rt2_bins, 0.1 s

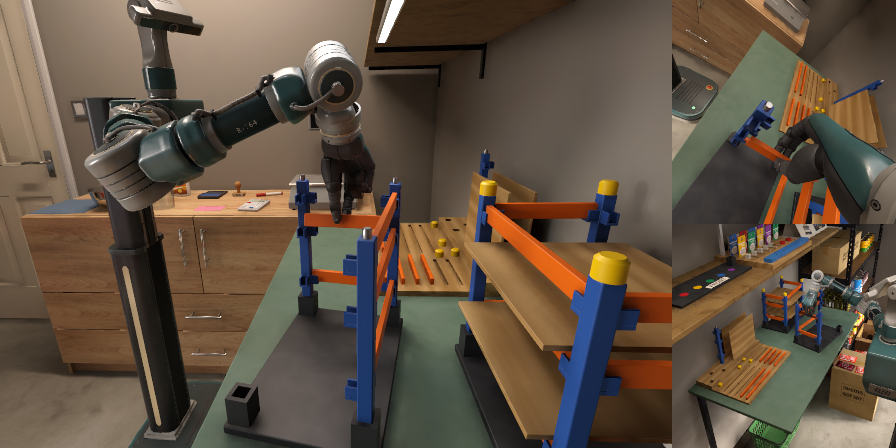R 531 -400 224, -3 -17 -99, 19 97 -17, 3, tips 14 38 124, 23 55 125, 6 56 125, -10 43 56, -22 42 51. Base. Camera 569 -986 400, -7 95 -31, 100 6 -2

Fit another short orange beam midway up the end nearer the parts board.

0 128 128 128 128 128 128 255 128 128 128 128 128 128 128 128 128 128 128 128 128 128 128 128 128 128
